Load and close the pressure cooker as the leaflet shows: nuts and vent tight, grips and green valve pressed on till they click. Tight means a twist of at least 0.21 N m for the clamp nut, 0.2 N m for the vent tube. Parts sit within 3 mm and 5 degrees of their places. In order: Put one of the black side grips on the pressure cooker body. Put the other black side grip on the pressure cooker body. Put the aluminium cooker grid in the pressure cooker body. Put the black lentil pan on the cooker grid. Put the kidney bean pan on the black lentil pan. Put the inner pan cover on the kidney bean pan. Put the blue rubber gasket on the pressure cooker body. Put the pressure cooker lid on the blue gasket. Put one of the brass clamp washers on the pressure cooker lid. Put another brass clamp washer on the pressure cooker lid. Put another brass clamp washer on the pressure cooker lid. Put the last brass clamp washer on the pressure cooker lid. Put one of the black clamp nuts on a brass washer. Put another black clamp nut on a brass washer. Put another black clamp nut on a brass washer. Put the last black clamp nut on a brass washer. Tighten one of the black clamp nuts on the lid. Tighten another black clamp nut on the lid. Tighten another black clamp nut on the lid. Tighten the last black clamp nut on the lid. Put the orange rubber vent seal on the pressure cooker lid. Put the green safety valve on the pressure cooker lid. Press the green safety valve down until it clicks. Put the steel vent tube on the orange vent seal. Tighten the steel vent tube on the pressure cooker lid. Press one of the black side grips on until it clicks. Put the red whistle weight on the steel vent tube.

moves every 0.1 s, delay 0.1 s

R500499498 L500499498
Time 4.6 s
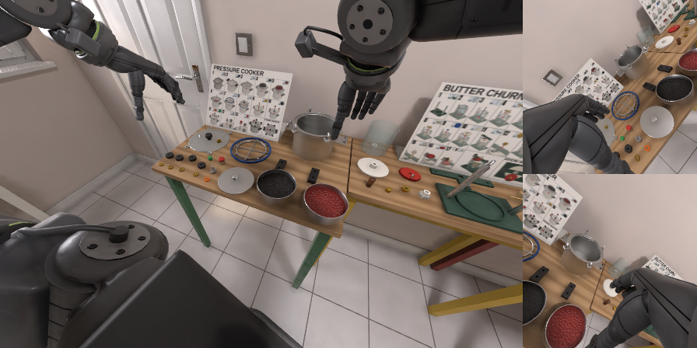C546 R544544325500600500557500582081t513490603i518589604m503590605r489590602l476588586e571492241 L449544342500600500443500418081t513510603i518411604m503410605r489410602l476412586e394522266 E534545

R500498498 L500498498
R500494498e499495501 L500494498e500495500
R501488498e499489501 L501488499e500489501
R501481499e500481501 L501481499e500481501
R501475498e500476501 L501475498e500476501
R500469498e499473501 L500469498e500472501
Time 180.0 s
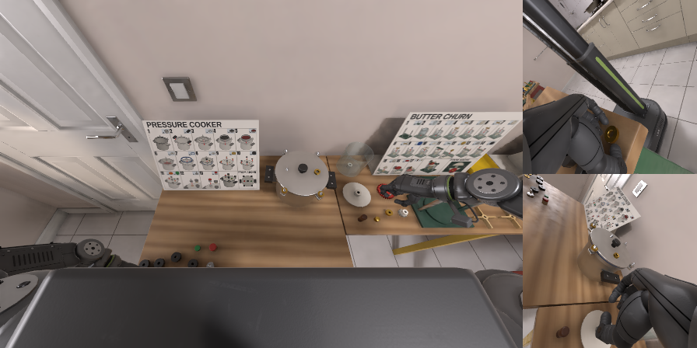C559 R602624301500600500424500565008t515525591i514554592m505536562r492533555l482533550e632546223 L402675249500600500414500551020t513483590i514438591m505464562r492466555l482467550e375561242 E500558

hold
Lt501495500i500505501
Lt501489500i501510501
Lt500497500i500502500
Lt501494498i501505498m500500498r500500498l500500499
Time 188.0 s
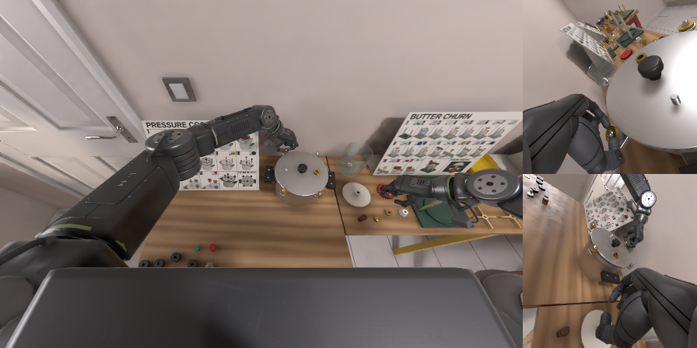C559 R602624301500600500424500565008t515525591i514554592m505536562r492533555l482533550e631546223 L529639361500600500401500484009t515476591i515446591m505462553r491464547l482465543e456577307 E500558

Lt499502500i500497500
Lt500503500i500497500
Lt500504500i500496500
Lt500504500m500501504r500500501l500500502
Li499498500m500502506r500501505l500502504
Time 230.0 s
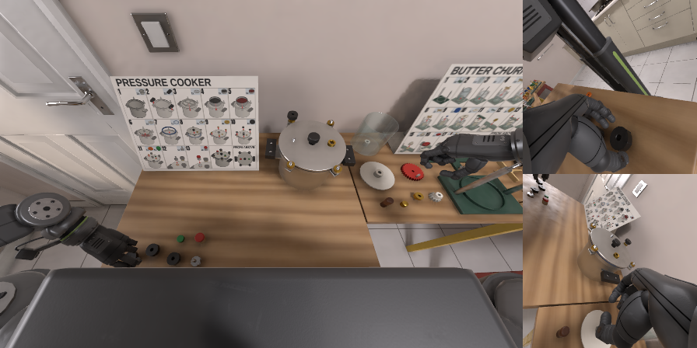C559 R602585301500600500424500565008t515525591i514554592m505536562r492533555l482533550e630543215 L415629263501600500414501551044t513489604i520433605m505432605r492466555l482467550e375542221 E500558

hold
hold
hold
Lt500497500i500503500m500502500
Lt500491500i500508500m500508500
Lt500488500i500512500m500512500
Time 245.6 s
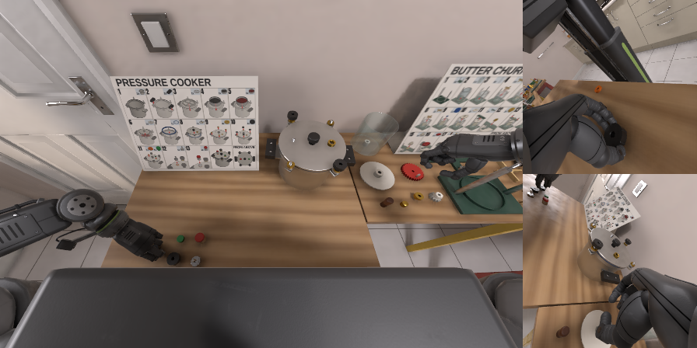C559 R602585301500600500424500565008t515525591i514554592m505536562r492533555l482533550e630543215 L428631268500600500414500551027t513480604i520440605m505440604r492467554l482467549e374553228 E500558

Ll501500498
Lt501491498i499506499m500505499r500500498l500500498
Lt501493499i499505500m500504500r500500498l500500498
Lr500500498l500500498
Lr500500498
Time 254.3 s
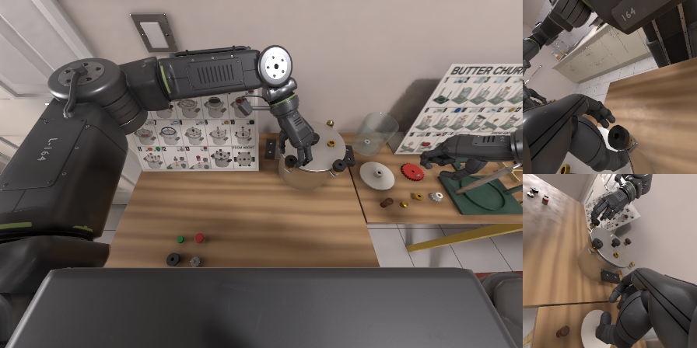C559 R602585301500600500424500565008t515525591i514554592m505536562r492533555l482533550e629543214 L522589316501600501434500575043t513488604i520433605m505433605r492466554l482467549e439544311 E500558

L474487508500486500500
L472494508500480500500
L473498508500477500500
L476502507500475500500
L479504506500475500500
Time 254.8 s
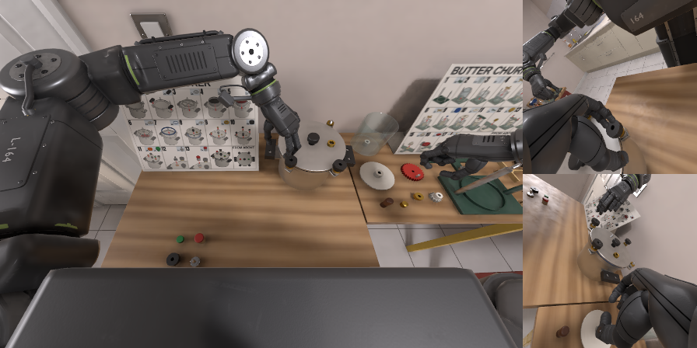C559 R602585301500600500424500565008t515525591i514554592m505536562r492533555l482533550e629543214 L514584320500600501421500561043t513488604i520433605m505433605r492466555l482467550e428541308 E500558

L480505505500475500500
L481506505500475500500
L482507505500475500500
L483507504500475500500
L484507504500476499500
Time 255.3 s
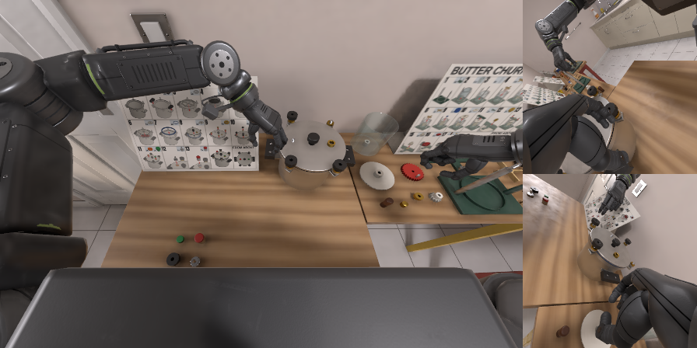C559 R602585301500600500424500565008t515525591i514554592m505536562r492533555l482533550e629543214 L506587322500600501405500531043t513488604i520433605m505433605r492466555l482467550e416540304 E500558

L484508504500476499500e481491487
L485509504500476499500
L485509504500475500500
L485509503500475500500
L485509503500475500500
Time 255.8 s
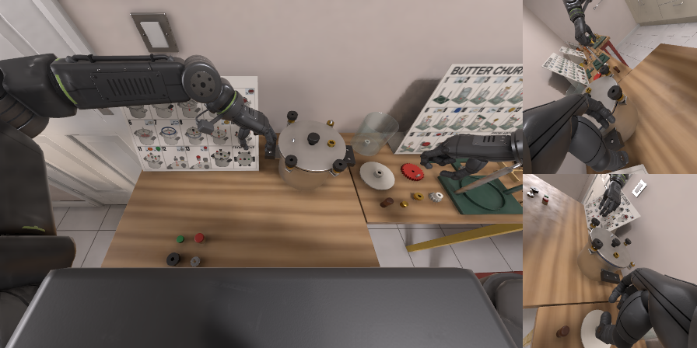C559 R602585301500600500424500565008t515525591i514554592m505536562r492533555l482533550e629543214 L500590325500600501400500497043t513488604i520433605m505433605r492466555l482467550e408537299 E500558

L485510503500476500500
L484511504500476500500
L484511504500476500500e492493492
L483512504500475500500e491495492
L483513504500475500500e493499494
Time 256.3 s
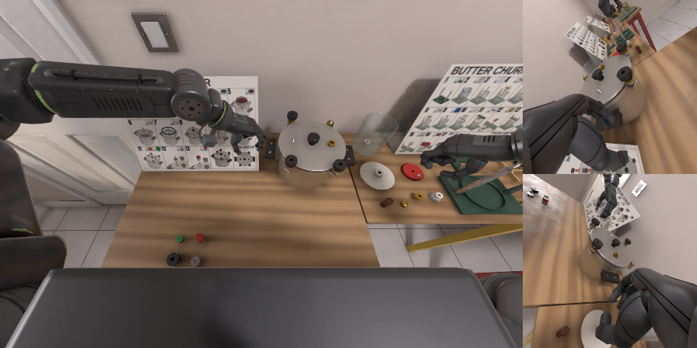C559 R602585301500600500424500565008t515525591i514554592m505536562r492533555l482533550e629543214 L494595327500600500407500464043t513488604i520433605m505433605r492466555l482467550e404535295 E500558

L482514504500475500500e491504494
L481515505500476500500e492508495
L480516505500478500500e491510495
L485512504500485500500
hold
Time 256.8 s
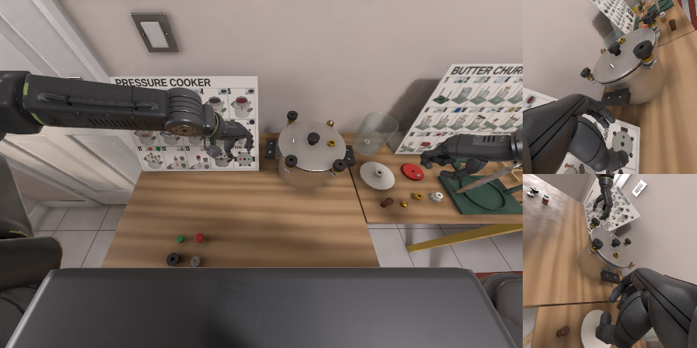C559 R602585301500600500424500565008t515525591i514554592m505536562r492533555l482533550e629543214 L487600329500600500424500435043t513488604i520433605m505433605r492466555l482467550e400536292 E500558

L496502500
hold
hold
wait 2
R499498499 L499498499
R499493499e500495501 L499493499e500494500
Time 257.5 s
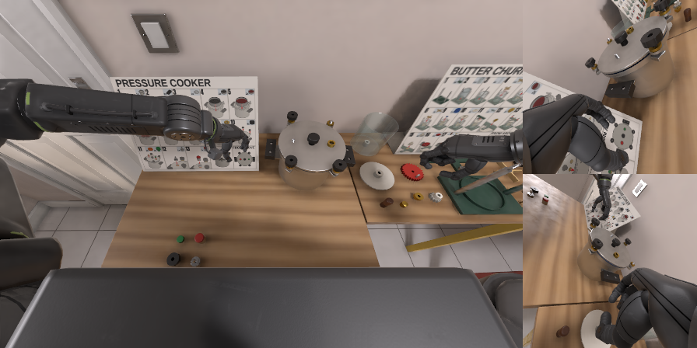C559 R602585301500600500424500565008t515525591i514554592m505536562r492533555l482533550e629543214 L485602330500600500429500430043t513488604i520433605m505433605r492466555l482467550e399537292 E500558

R499486499e500487501 L499486499e500486500
R499477499e500480501 L499478499e500478500
R499469498e500475501 L499470499e500473500
R499466499e500472501 L499467499e500470500
R499466499e500471502 L499466499e500469500
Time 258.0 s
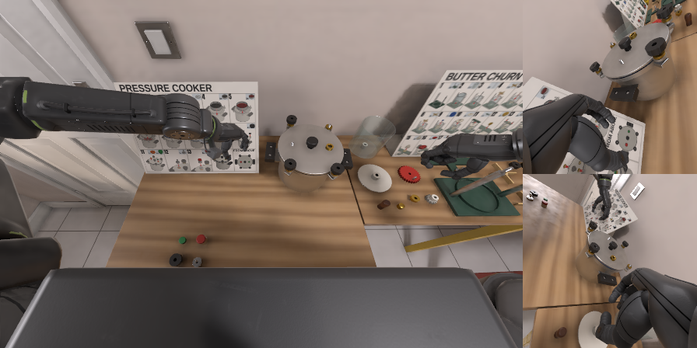C559 R602584301500600500424500565008t515525591i514554592m505536562r492533555l482533550e629543214 L485601330500600500429500430043t513488604i520433605m505433605r492466555l482467550e399537291 E500558

R499468499e500470502 L499469499e500469500
R499470499e500471501 L499470499e500471500
R499471499e500472501 L499471499e500472500
R499472499e500473501 L499472499e500473500
R499474499e500474501 L499474499e500474501
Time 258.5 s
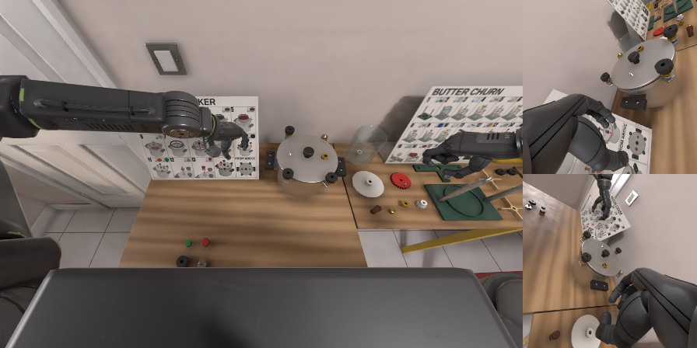C559 R602583301500600500424500565008t515525591i514554592m505536562r492533555l482533550e629543214 L485601330500600500429500430043t513488604i520433605m505433605r492466555l482467550e399536291 E500558

R499472499e500473501 L499472499e501473501
R499471499e500472501 L500471499e500472501
R499470499e500471501 L499471499e501471501
R499472498e500470501 L499473498e501472501
R499478498e500471501 L499478498e501475501
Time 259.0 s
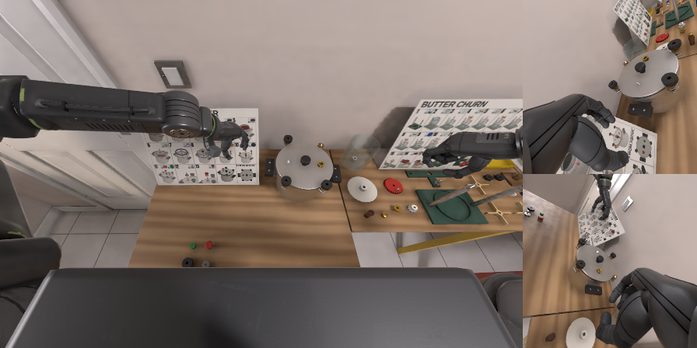C559 R602583301500600500424500565008t515525591i514554592m505536562r492533555l482533550e629543214 L485601330500600500429500430043t513488604i520433605m505433605r492466555l482467550e399536291 E500558

R499485498e500480501 L499485498e500484501
L499493499e501490501
Le499497500
hold
hold
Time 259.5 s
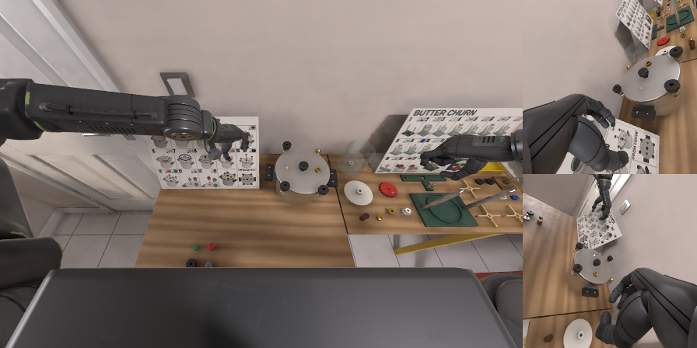C559 R602585301500600500424500565008t515525591i514554592m505536562r492533555l482533550e629543214 L485602330500600500429500430043t513488604i520433605m505433605r492466555l482467550e399537292 E500558

R499499499
hold
B499501500
B495509500
B488521500
B479535499
B473544499
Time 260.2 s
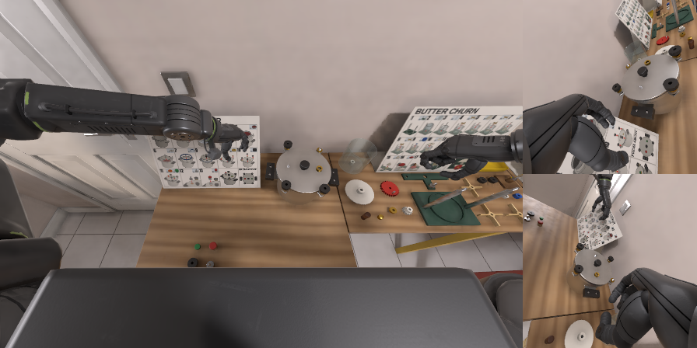C559 R601586300499600500424500565008t515525591i514554592m505536562r492533555l482533550e627543212 L484602329499600500429499430043t513488604i520433605m505433605r492466555l482467550e396537290 E500558

B471549500
B472547500
B476541499
B483529499
B492515500
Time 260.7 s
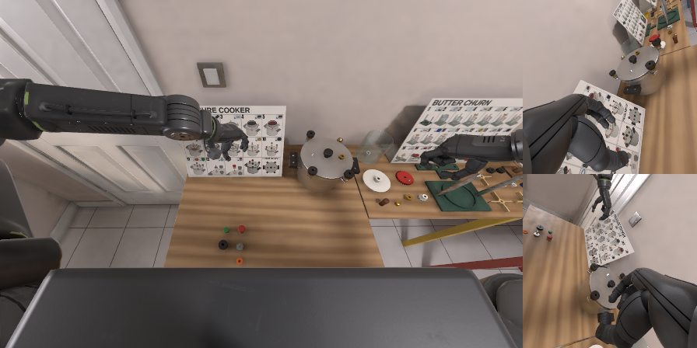C558 R603584301501600500424500565008t515525591i514554592m505536562r492533555l482533550e632543216 L486602330500600500429501430043t513488604i520433605m505433605r492466555l482467550e402537293 E500558

hold
hold
hold
hold
hold
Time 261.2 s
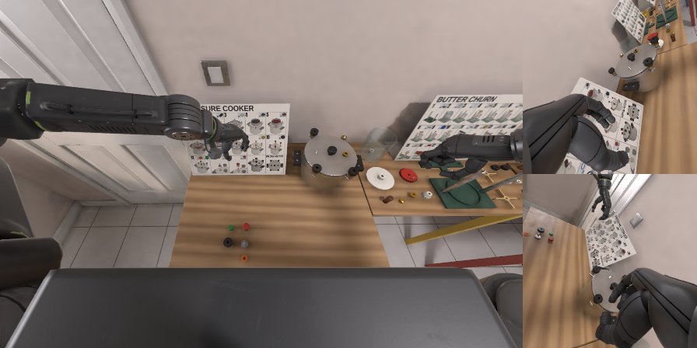C559 R602585301500600500424500565008t515525591i514554592m505536562r492533555l482533550e629543214 L485602330500600500429500430043t513488604i520433605m505433605r492466555l482467550e398537291 E500558

hold
hold
hold
hold
Rt500498502i500502503m500500502
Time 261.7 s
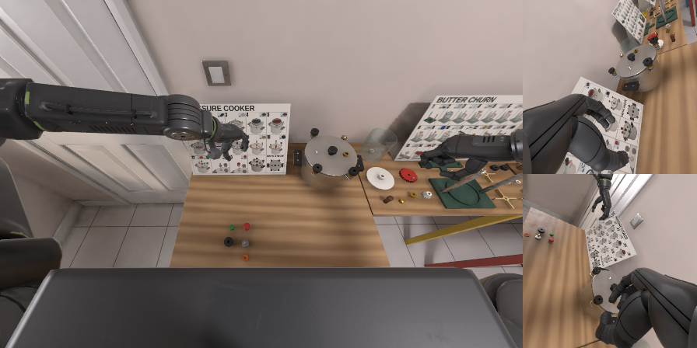C559 R602585301500600500424500565008t515525591i514554592m505536562r492533555l482533550e630543214 L485602330500600500429500430043t513488604i520433605m505433605r492466555l482467550e400537292 E500558

Rt500491509i499512510m499501514
Rt500478514i502524513m498515533
Rt499470510i504527508m500543539
Rt499475503i505521501m501547527
Rt498486499i504510499m502537509
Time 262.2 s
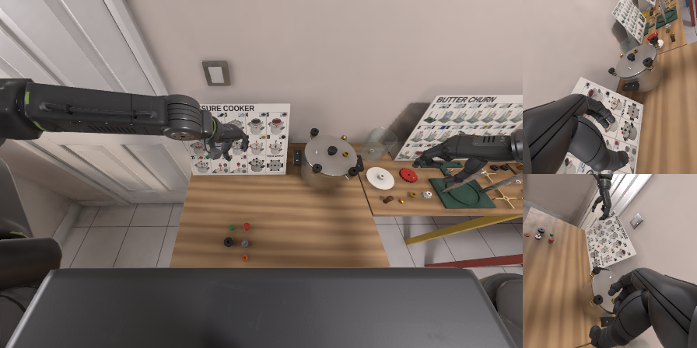C559 R602585301500600500424500565048t514504604i516578606m504551596r492533555l482533550e630543214 L485602330500600500429500430043t513488604i520433605m505433605r492466555l482467550e399537292 E500558

Rt499494499i502505499m501518500
hold
hold
R492507499t500501500i500498501m500498500
R484517500t500503501i500495502
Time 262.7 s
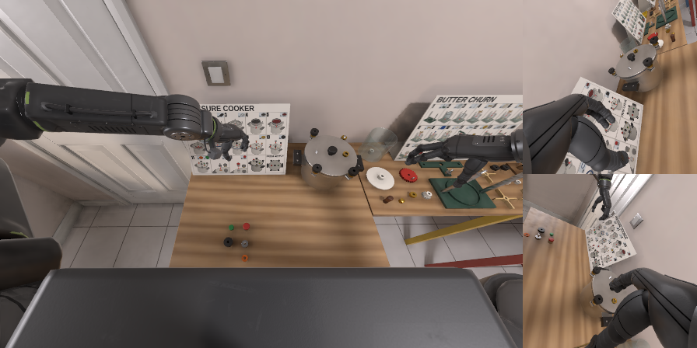C559 R602585301500600500424500565081t513490603i519589604m505589605r492533555l482533550e629543214 L485602330500600500429500430043t513488604i520433605m505433605r492466555l482467550e399537291 E500558

R472531501500499500500t500510503i500491502m500493501r500501499l500500499
R463542502t500506501i501495500m500495500r500501500l500499500
R456549503500498500500i501498499m500496500
R452553503t500503500i500502500m500499500
R450554503501497500500t500500499i500499500m500498500
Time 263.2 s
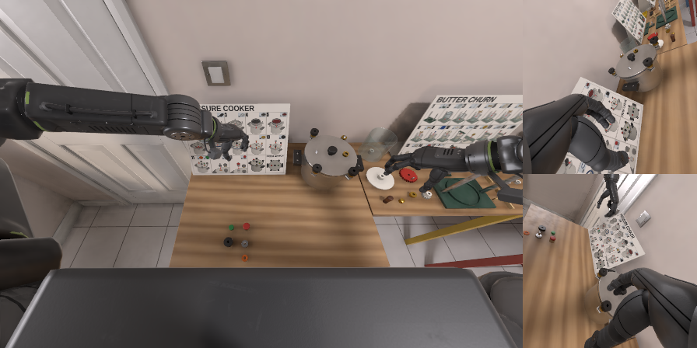C559 R592597302500600500424501565072t513497605i520581605m505582605r492534555l482533550e630543218 L485602330500600500429500430043t513488604i520433605m505433605r492466555l482467550e399537292 E500558

R449554503501497500500t500503500i500495500m500495500
R447552502501497500500t500503500i500497500
R446551502501497501500t500505500i500497500m500495500
R443549501501497501500i500496500m500496500
R442546499501497501500t500504500i500497500m500495500
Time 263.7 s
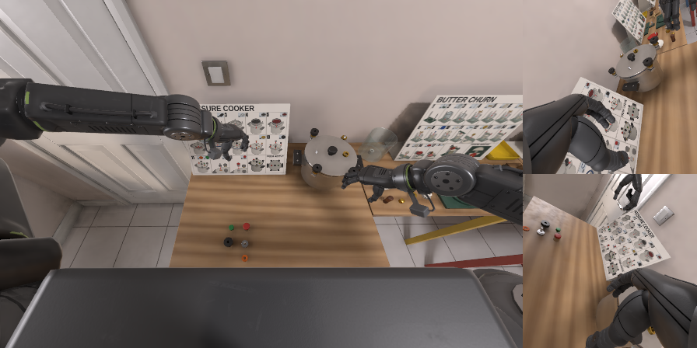C559 R573619304501600499421501562064t513501605i520579606m505577605r492534555l482532550e633550235 L485602330500600500429500430043t513488604i520433605m505433605r492466555l482467550e399537291 E500558

R439543496501497500500t500504500i500497500m500496500
R437539493501497500500t500504500i500497500m500495500
R434535490501497500500t500504500i500497500m500496500e478546550
R433530487501497500500t500504500i500496500m500496500
R432525483501497500500m500498500
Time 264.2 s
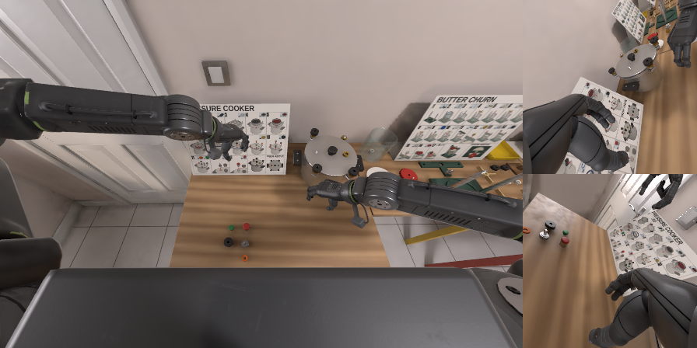C559 R549636303500600500419501558052t513507605i520573606m505570605r492534555l482532550e628566255 L485602329500600500429500430043t513488604i520433605m505433605r492466555l482467550e399537291 E500558

R431520480501497500500i500496500
R430515478501497501500t500503500i500499500m500498500
R430511476500497501500t500508499i500497499m500496499r500500499l500501499
R430508474t500501500i500499500m500499500r500499500l500501500e448548529
R431506473500498500500t500498500m500502500
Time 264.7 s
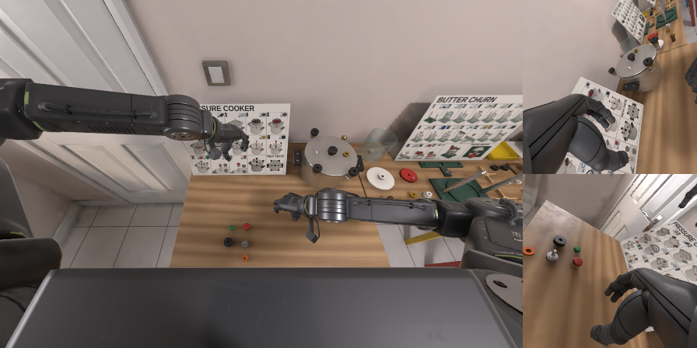C559 R522645296500600500416500555042t513513605i520569605m505566605r492534555l482533550e614586270 L485602329500600500429500430043t513488604i520433605m505433605r492466555l482467550e400537291 E500558

R430506473500498500500r500500501l500500501
R431506474501497500500
R431508475
R433510475e433531507
R440515478500499501500
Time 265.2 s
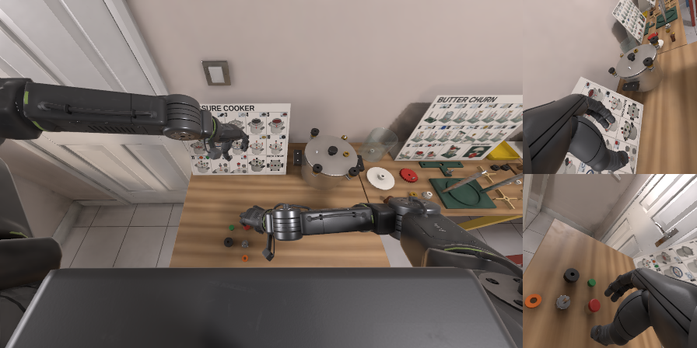C559 R494648286501600500414501552045t513511605i520568606m505568605r492534556l482533550e589604278 L485602329500600500429500430043t513488604i520433605m505433605r492466555l482467550e400537291 E500558

R450519481
R464523486500499501500
R477523491
R489517495
R496510497
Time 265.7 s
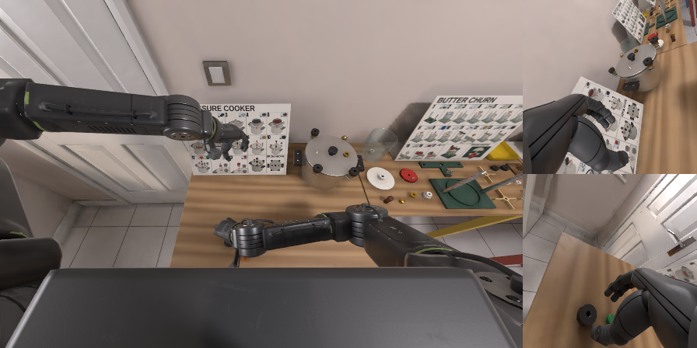C559 R475656279500600500414500551045t513511605i520568606m505568605r492534556l482533550e570613277 L486602329500600500429500430043t513488604i520433605m505433605r492466555l482467550e400537291 E500558

hold
hold
hold
R503507499
R504513499
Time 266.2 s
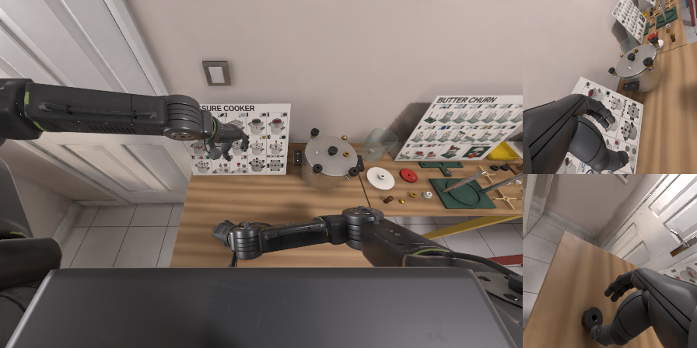C559 R473658279500600500414500551045t513511605i520568606m505568605r492534556l482533550e569613276 L486602329500600500429500430043t513488604i520433605m505433605r492466555l482467550e400537291 E500558

R504519499
R503520499
R502517499
R501513499
R501508499
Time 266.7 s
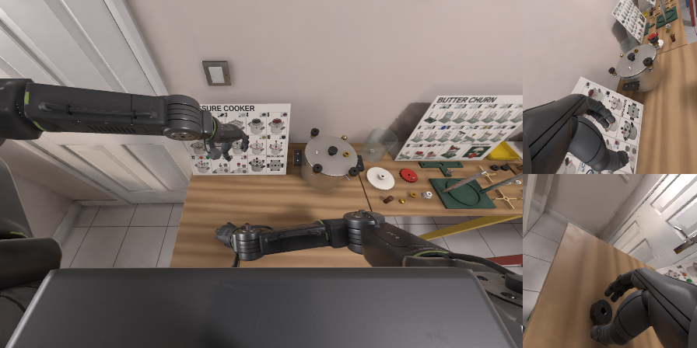C559 R474665279500600500414500551045t513511605i520568606m505568605r492534556l482533550e570615274 L485602329500600500429500430043t513488604i520433605m505433605r492466555l482467550e400537291 E500558

hold
hold
Rt500503500i500497500m500497500
Rt500509500i500492500m500492500
Rt500512500i500488500m500488500
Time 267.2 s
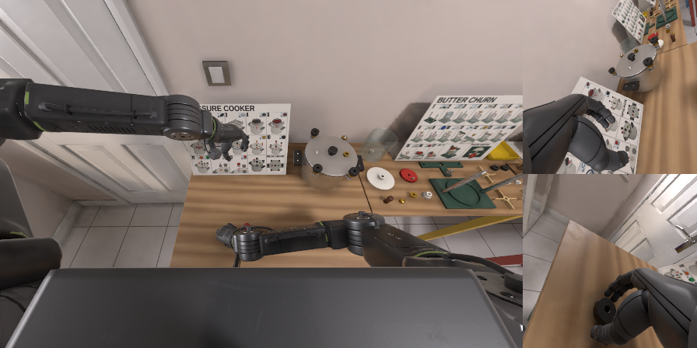C559 R474667279500600500414500551042t513512605i520566606m505567605r492534556l482533550e570615273 L485602329500600500429500430043t513488604i520433605m505433605r492466555l482467550e400537291 E500558

Rt500502500i500498500m500499500
Rt500506499i500496499m500497499r500500499l501500499
Rt501511497i499494498m500496498r500500497l501500498
Rt501516496i499491498m500492498
Rl500500498
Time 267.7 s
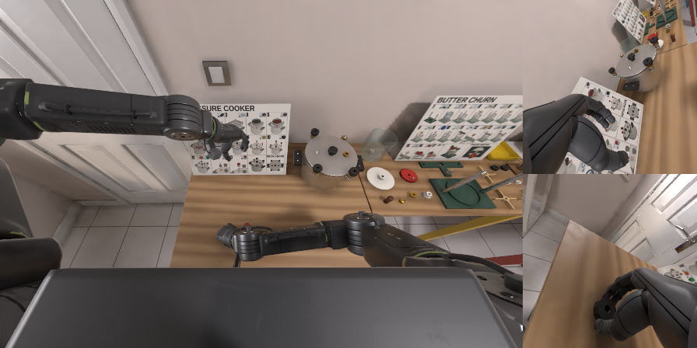C559 R474667279500600500414500551026t513521604i520560605m505559605r492534554l482533549e570615273 L486602329500600500429500430043t513488604i520433605m505433605r492466555l482467550e400537291 E500558

Ri499491498r500500498l500500498
Rt501511498i499493499m500495499r500500498
Rt501509498i499494499m500496499r500500498l501500498
Rr500500498
Rr500500498l500500498
R501493500r500500498
R503483501
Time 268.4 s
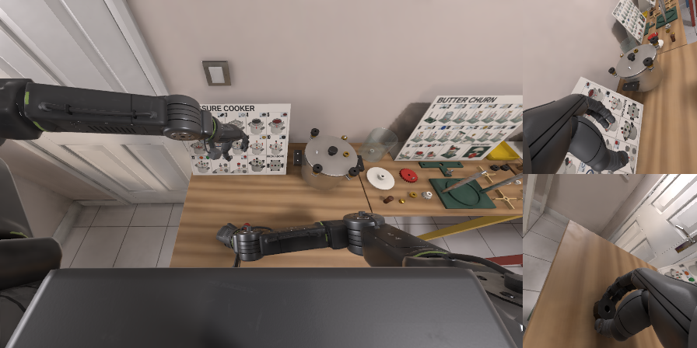C559 R474667279500600500414500551026t512520604i520559605m505559605r492534550l483533545e570615273 L485602329500600500429500430043t513488604i520433605m505433605r492466555l482467550e400537291 E500558

R508470505r500501498l500501499e508489514
R516460511
R525454519500501500500
R535452526500502499500t502512497i499493498r500501499l500501499
R541453532500503499500t502514497i499492498m499495498
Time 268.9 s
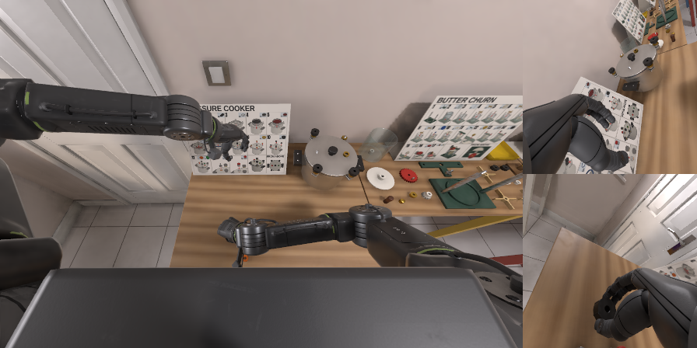C559 R478656282500600500414500551026t512520604i520559605m505559605r492534548l482534544e574611278 L486602329500600500429500430043t513488604i520433605m505433605r492466555l482467550e400537291 E500558

R546455535500503500500t502514496m499494498
R549458538500503500500r499501500
R550461540500504500500e548459509
R551464541500504500500e547457505
R552467542500505499500e546457500
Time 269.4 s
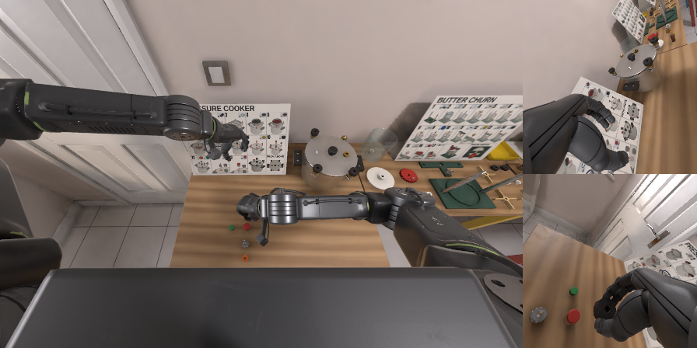C559 R496638296500600500416500554026t513521604i520559605m505558605r491536547l482535543e591598283 L485602329500600500429500430043t513488604i520433605m505433605r492466555l482467550e400537291 E500558

R553470543500505500500e544457495
R553472544500505500500e541460490
R553475545500505500500e537462488
R554477545500505500500
R554480546500506500500
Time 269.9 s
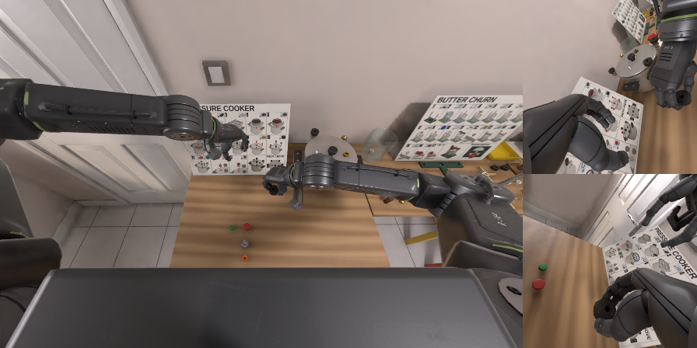C559 R516626313500600500420500560026t513521604i520559605m505558605r491536547l482535543e608582281 L485602329500600500429500430043t513488604i520433605m505433605r492466555l482467550e400537291 E500558

R555482546500506500500t500514496
R555484546500506500500
R555485547501505499500
R555487547501505499500
R556488547501505500500
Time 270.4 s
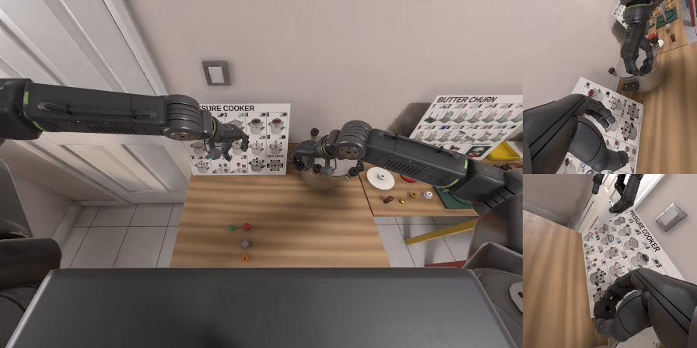C559 R538620332500600500425500566026t512521604i520559605m504558605r491536547l482535543e618571275 L485602329500600500429500430043t513488604i520433605m505433605r492466555l482467550e399537291 E500558

R556490546500505500500
R556492546500505500500
R556494546500505499500
R556495546501505499500
R556498546501504499500
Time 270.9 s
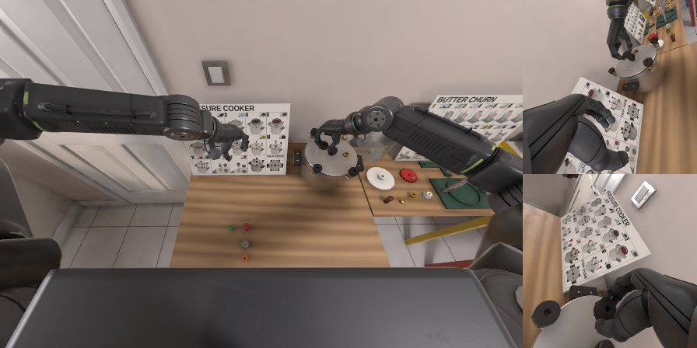C559 R561616351500600499429500570026t512521604i520559605m505558605r491536547l482535543e620567274 L485602329500600500429500430043t513488604i520433605m505433605r492466555l482467550e399537291 E500558

R556502546501504500500e487500518
R552507543
R547513539501503499500
R537518531
R526522521
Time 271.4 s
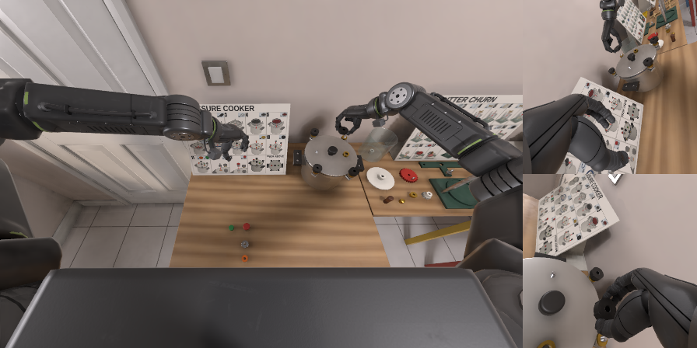C559 R583617369499600500432500574026t512521604i520559605m504558605r491536547l482535543e615568280 L485602329500600500429500430043t513488604i520433605m505433605r492466555l482467550e399537291 E500558

R516520512
R507513505
R502506501
Rt502511498m501495499
Rt502509499i499494499m501497499
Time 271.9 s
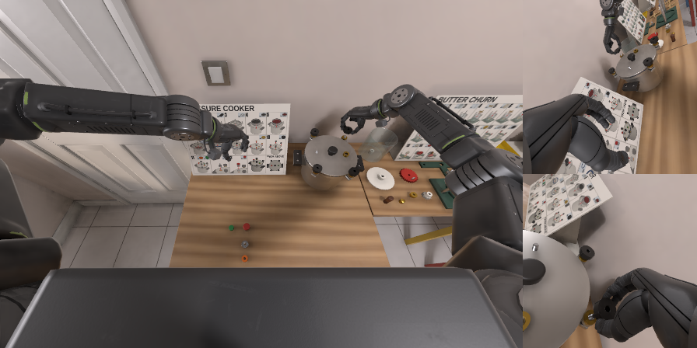C559 R590624375500600500433500574026t512521604i520559605m505558605r491536547l482535543e609571285 L485602329500600500429500430043t513488604i520433605m505433605r492466555l482467550e399537291 E500558

hold
Rt501510498
hold
hold
R498498498
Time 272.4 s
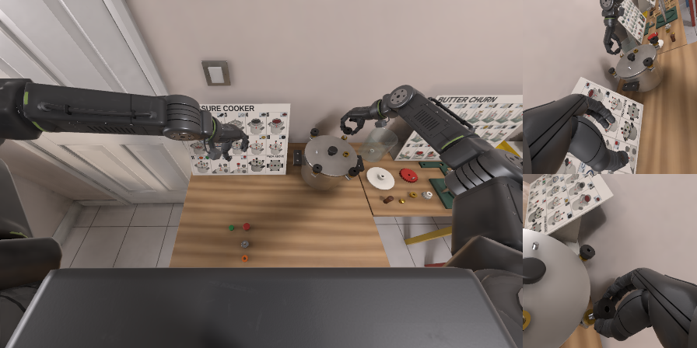C559 R590624375500600500433500574026t513520605i520559605m505559605r491536547l482535543e609571285 L485602329500600500429500430043t513488604i520433605m505433605r492466555l482467550e399537291 E500558

hold
hold
hold
R501503497
R502507496500500501500
R502509495
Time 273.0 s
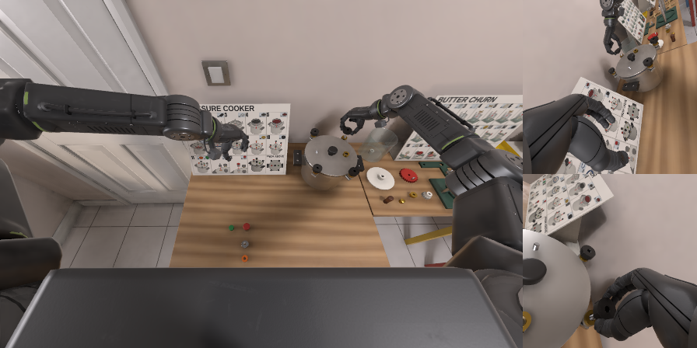C559 R590624374500600500433500574026t513520605i520559605m505559605r491536547l482535543e610571285 L485602329500600500429500430043t513488604i520433605m505433605r492466555l482467550e399537291 E500558

R501509496
R500507498
R499506499
R499504499
hold
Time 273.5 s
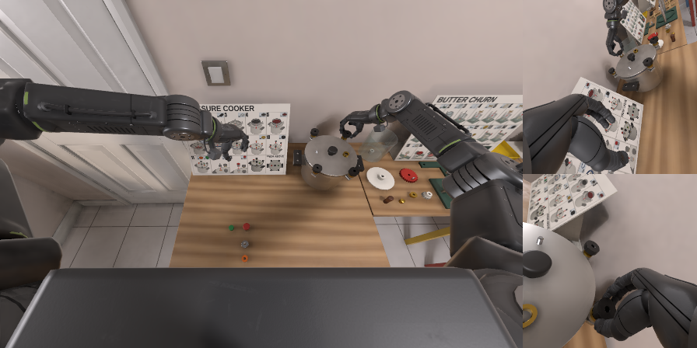C559 R591628374499600500433499574026t513520605i520559606m505559605r491536547l482535543e609572285 L485602329500600500429500430043t513488604i520433605m505433605r492466555l482467550e399537291 E500558

hold
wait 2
R499500498500502500500
R499500498500506500500
R499500498500523499500
R500500498499540499500
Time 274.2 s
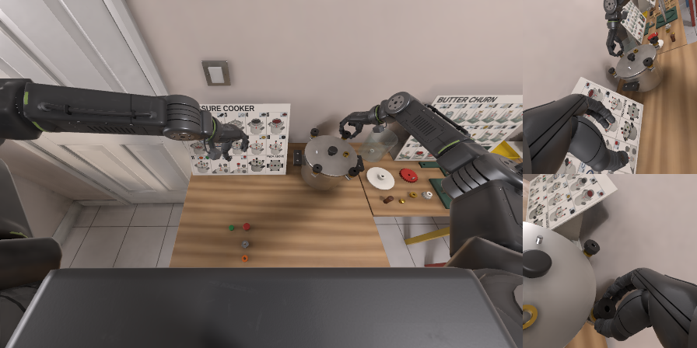C559 R591629374499600500435499576026t512520604i520559606m506559605r491536547l482535543e610573284 L485602329500600500429500430043t513488604i520433605m505433605r492466555l482467550e399537291 E500558

R500499498500554500500
R499500498500560501500t502511497i500493498m499494498
R499500498501563501500t502512497i499492498m499493498
R499500499501564500500t503513497i499491498e491502509
R499499499502564499500t503512497
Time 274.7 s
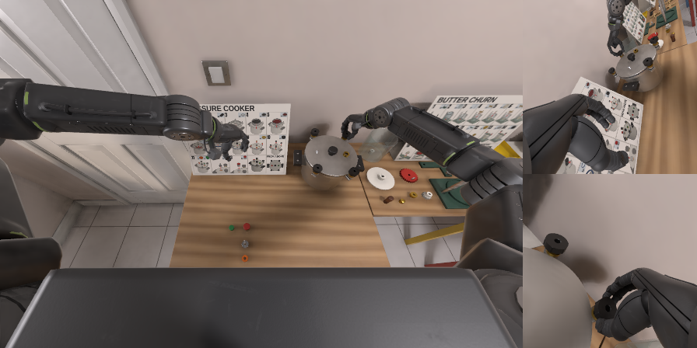C559 R591629373499600498495502600026t512521604i520560605m505559605r491536547l482535543e614570280 L485602329500600500429500430043t513488604i520433605m505433605r492466555l482467550e400537291 E500558

R499499499501564499500
R499499499501560499500e470506528
R499500499500556499500e467497532
R499499499500545499500e471485531
R499499499500529499500
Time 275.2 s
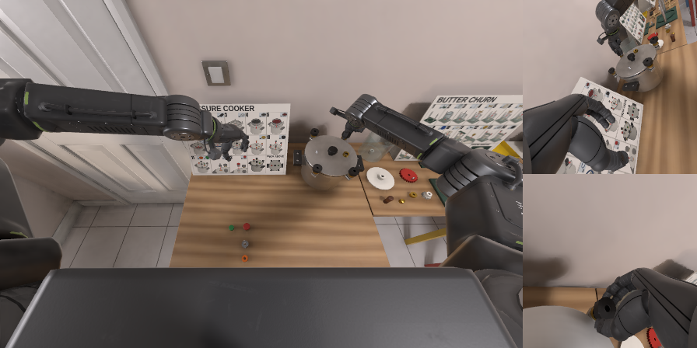C559 R590629374498600500571501570025t513521604i520559605m505558604r491536547l482535543e606572288 L485602329500600500429500430043t513488604i520433605m505433605r492466555l482467550e400537291 E500558

R500499499500515499500
hold
hold
Rt502509498i499494499m500497499r500501499
hold
